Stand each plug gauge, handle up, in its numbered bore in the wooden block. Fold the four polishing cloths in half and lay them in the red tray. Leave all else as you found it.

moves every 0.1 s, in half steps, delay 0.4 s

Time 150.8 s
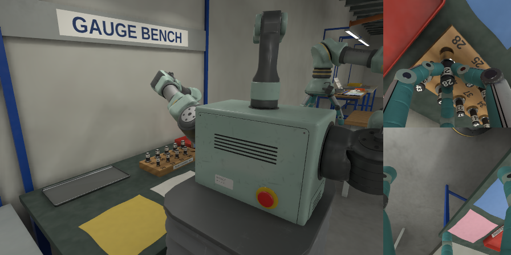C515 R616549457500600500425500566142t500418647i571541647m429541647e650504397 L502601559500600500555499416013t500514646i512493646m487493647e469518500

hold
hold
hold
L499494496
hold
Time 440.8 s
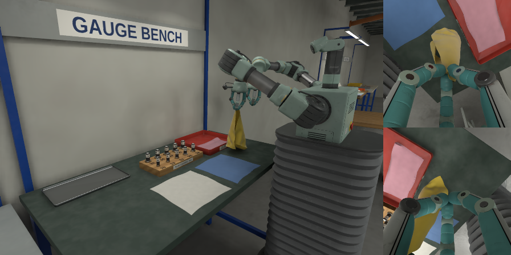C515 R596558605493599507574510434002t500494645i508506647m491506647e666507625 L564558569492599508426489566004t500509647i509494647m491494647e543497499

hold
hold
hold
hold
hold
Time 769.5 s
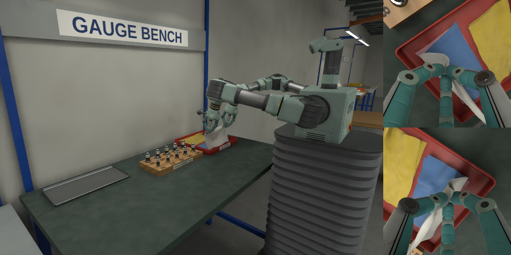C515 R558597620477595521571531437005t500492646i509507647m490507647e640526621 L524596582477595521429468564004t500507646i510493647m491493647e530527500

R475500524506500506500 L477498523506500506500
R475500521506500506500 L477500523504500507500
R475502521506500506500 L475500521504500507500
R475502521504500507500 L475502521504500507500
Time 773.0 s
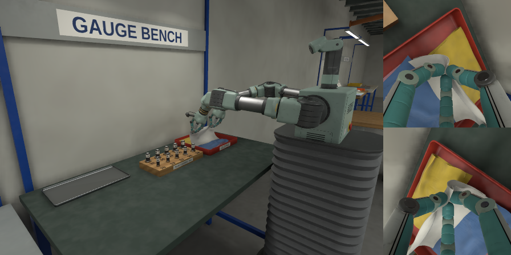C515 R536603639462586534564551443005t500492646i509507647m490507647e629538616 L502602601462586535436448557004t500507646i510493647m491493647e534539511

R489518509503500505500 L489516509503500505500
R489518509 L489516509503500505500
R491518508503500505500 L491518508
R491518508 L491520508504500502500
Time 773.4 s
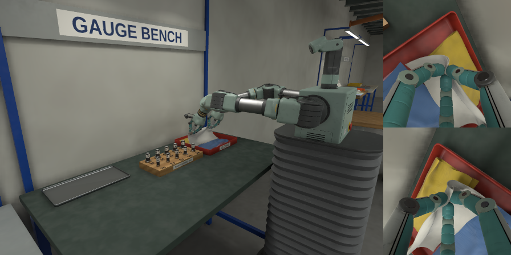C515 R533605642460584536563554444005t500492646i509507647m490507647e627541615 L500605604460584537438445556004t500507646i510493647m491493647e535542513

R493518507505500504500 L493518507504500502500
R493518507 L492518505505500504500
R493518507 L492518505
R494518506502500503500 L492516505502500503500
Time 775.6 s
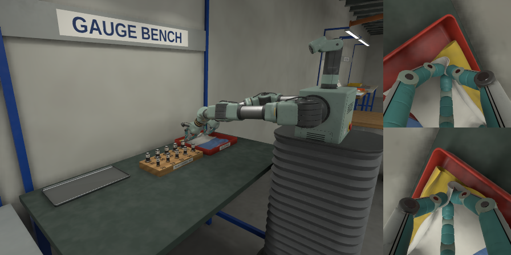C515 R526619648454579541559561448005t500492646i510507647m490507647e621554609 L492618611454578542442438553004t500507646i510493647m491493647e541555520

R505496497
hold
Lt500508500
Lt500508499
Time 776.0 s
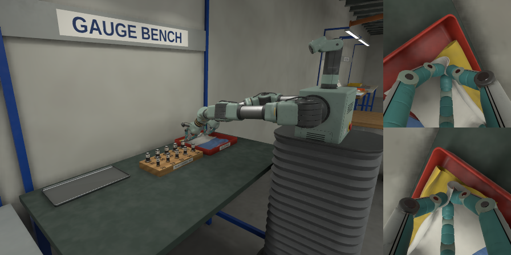C515 R526619648454579541559561448005t500492646i510507647m490507647e621554609 L493618610454578542442438553004t500507646i510493647m491493647e541554520

Lt500508499
Lt500511500
Lt500513501
Lt500515502
Lt500516501
Lt500516501
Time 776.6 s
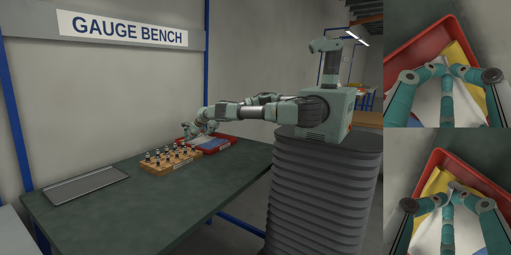C515 R526619648454579541559561448005t500492646i510507647m490507647e621554609 L493618610454578542442438553007t500515645i509495647m491495647e541554520

Lt500513500
hold
hold
hold
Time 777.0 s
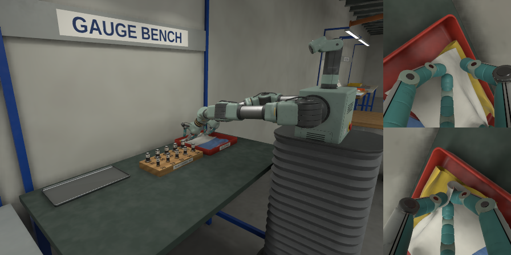C515 R526619648454579541559561448005t500492646i510507647m490507647e621554609 L493618610454578542442438553019t500532647i509495647m491495647e541554520

hold
Rt500492498
hold
Rt500490499
Rt500486502
Rt500484503
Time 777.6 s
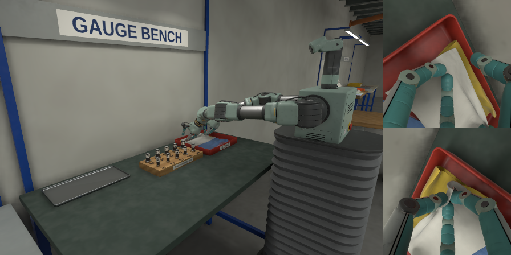C515 R526619648454579541559561448005t500492646i510507647m490507647e621554609 L493618610454578542442438553027t500545647i509495647m491495647e541554520

Rt500484502
Rt500484501
Rt500486500
hold
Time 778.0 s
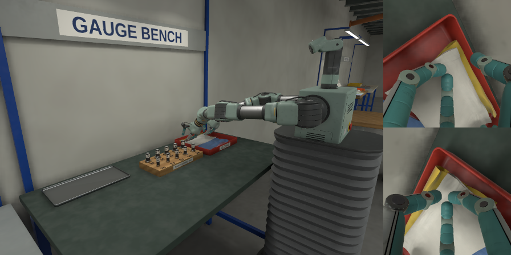C515 R526619648454579541559561448011t500480645i509505647m491505647e621554609 L493618610454578542442438553027t500545647i509495647m491495647e541554520

hold
hold
hold
R507490496 L506490494
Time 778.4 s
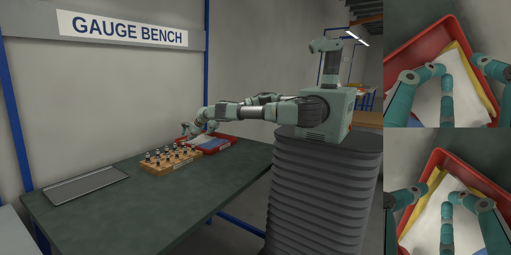C515 R526619648454579541559561448024t500460647i509505647m491505647e621554609 L493618610454578542442438553027t500545647i509495647m491495647e541554520

R509482492 L509482492499500498500
R512470490499500498500 L511472488498500497500
R516464487496500498500 L515464486
R519460485 L516460485498500497500
R520460482495500496500 L520460482498500497500
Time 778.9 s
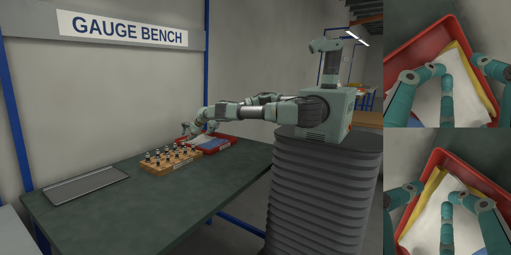C515 R526619648454579541559561448027t500455647i509505647m491505647e621554609 L493618610454578542442438553027t500545647i509495647m491495647e541554520

R525458479497500495500 L523458477497500495500
R528458474495500492500 L528458474493500493500
R534456468493500493500 L534456468492500491500
R541456464492500491500 L541456464492500491500
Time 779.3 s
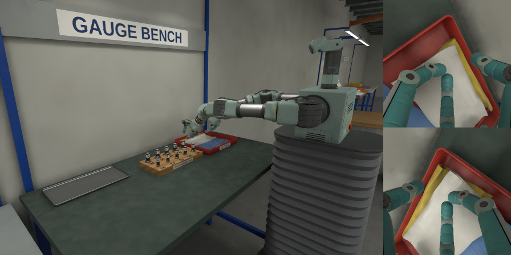C515 R528613646455580540560560447027t500455647i509505647m491505647e623550611 L495613608455580541441440553027t500545647i509495647m491495647e538550517

R544456461492500491500 L543456460492500491500
R544456461491500489500e518454510 L545456459492500491500
R544456461491500489500 L543456460491500489500
R544456461491500489500 L543456460491500489500
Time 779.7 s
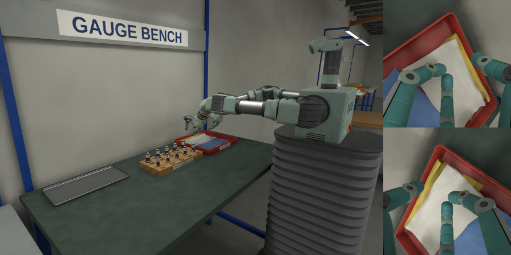C515 R533607642458583538562556445027t500455647i509505647m491505647e626544614 L499607605458583538439444555027t500545647i509495647m491495647e536544514

R542458463492500491500 L541458461491500489500
R539460465492500491500 L539460465492500491500
R532468472 L532468472
R523476480496500493500 L523476480495500496500
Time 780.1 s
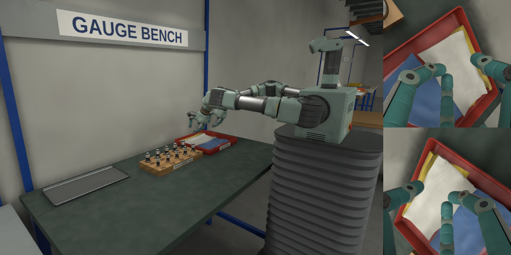C515 R540601636462586534565550443027t500455647i509505647m491505647e631536617 L506600598463586534436449557027t500545647i509495647m491495647e533537509

R513486487498500497500
hold
hold
hold
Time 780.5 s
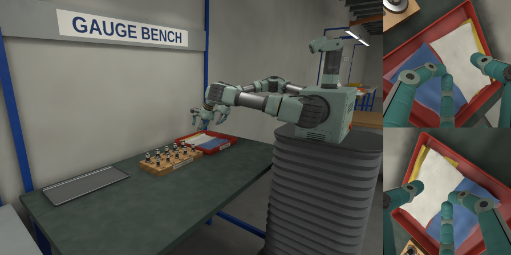C515 R545595631466589530567545441027t500455647i509505647m491505647e635529619 L512595593466589531434454559027t500545647i509495647m491495647e532531505

hold
hold
hold
R502498499
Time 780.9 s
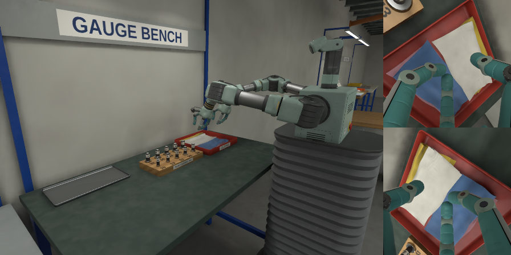C515 R546594630467590529567544440027t500455647i509505647m491505647e635528619 L512594592467590530433456560027t500545647i509495647m491495647e532529505

hold
hold
L502498499
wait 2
R508496495499500498500t500513500i513507501m488507501 L506496491499500498500t500487500i512493501m487493501
R517494489t500505500i526515500m474515500 L513494484t500495500i526485500m474485500
R532490476497500495500t500494500i528516500m472517500 L525490469497500495500t500506500i528484500m472484500
R549488465494500494500t500480500i530518499m469518499 L538486456496500493500t500520499i531482499m469482499
R562484457493500493500t500475500i528516499m472516499 L549484444493500493500t500525500i528484500m472484500e492472469
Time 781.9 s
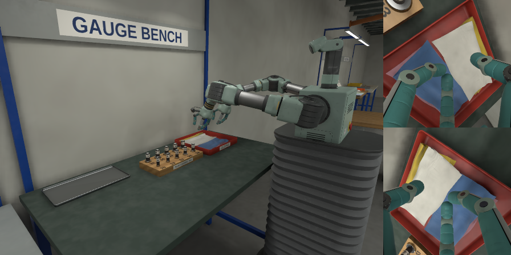C515 R546594630467590529567544440027t500456647i509505647m491505647e635528619 L512594593467590530433456560027t500544647i509495647m491495647e532529505

R571482451492500491500t500476499i527516499m473515499 L555482435492500491500t500524500i527484500m473484500
R574482449492500491500t500473499i526515499m475515499 L560482432492500491500t500527500i521488500m479488500
R574482449491500489500t500485501i516509500m484509500 L560482432491500489500t500516500i517490499m483490499
R573482447491500489500t500493501i509505500m491505500 L560484432491500489500
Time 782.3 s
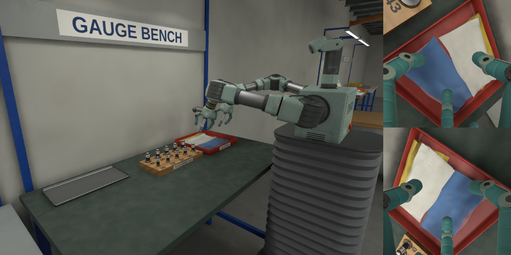C515 R551593627469591527568541439082t500449647i541524647m459524647e637526620 L516593588470591528432458561082t500552647i541476647m459476647e531528502

R573482447491500489500t500496500i502501500m498501500 L560484432491500489500t500504499
R575482446491500489500t500496499 L561484429491500489500t500503500
R576482448491500489500t500498499 L561482429491500489500t500501500
R576482448491500489500 L560482432491500489500t500499500
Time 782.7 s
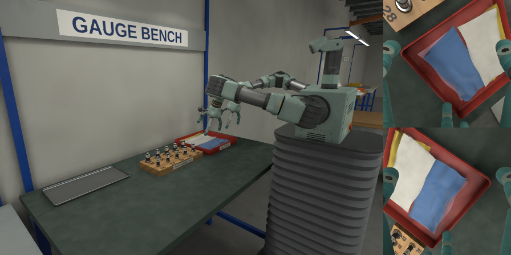C515 R563591619474594523570535438142t500421647i570541647m430540647e645522622 L526590577474593524430464562142t500580647i569460647m431460647e529523495

R575482446491500489500 L560482432491500489500
R573482447491500489500 L560482432491500489500
R573482447491500489500 L560482432489500491500
R574482449491500489500e531482504 L560482432490500492500
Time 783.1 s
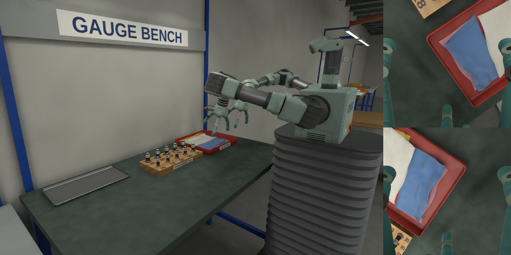C515 R575589610479596519572528436142t500418647i571541647m429541647e651518624 L535588566479596520429471564142t500582647i572459647m428459647e527519489

R576482448492500491500 L560482432492500491500
R576482448492500491500 L560484432491500489500
R575482446491500489500 L559484433491500489500
R570484449491500489500 L555484435491500489500
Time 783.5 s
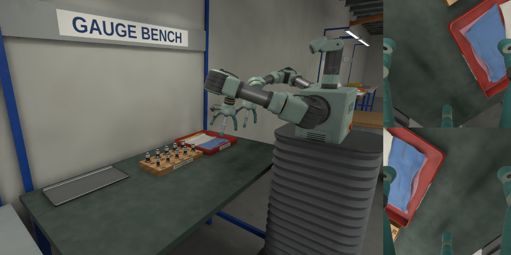C515 R585586603484598514573522435142t500418647i571541647m429541647e657516625 L544586557484597516427478565142t500582647i572459647m428459647e527516483

R563486454493500490500 L551484440492500491500
R551488464495500492500 L540488452493500493500
R536490474 L530492466
R522494486 L518494481
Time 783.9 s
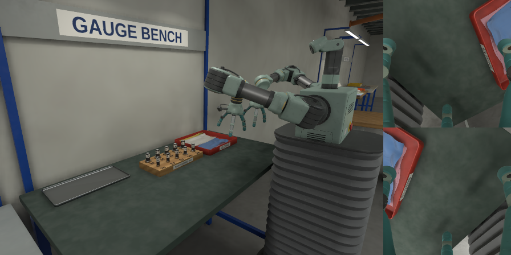C515 R598583593489599509574514434142t500418647i571541647m429541647e662513626 L554583545489599510426485566142t500582647i572459647m428459647e526514479

R512496492
hold
hold
hold
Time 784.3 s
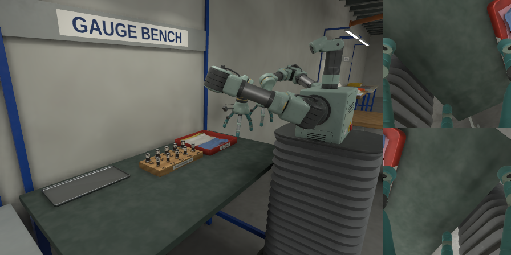C515 R606582588493600507574510434142t500418647i571541647m429541647e665512626 L560582538493599507426490566142t500582647i572459647m428459647e526513476

hold
hold
hold
hold
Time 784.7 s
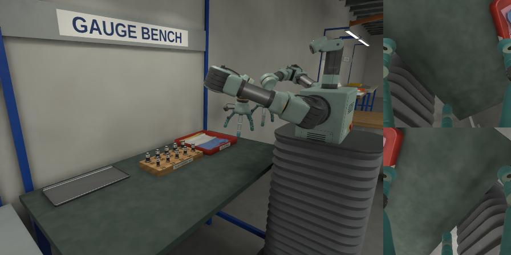C515 R607582588494600506574509434142t500418647i571541647m429541647e666512626 L561582537493600507426490566142t500582647i572459647m428459647e526513475

hold
hold
hold
hold
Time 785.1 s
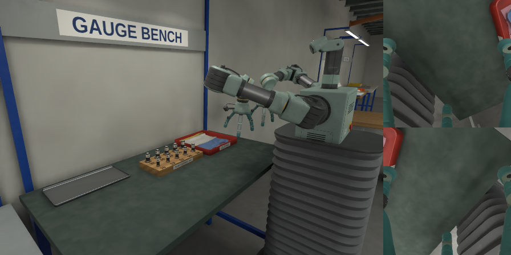C515 R607582588494600506574509434142t500418647i571541647m429541647e666512626 L561582537493600507426490566142t500582647i572459647m428459647e526513475

done
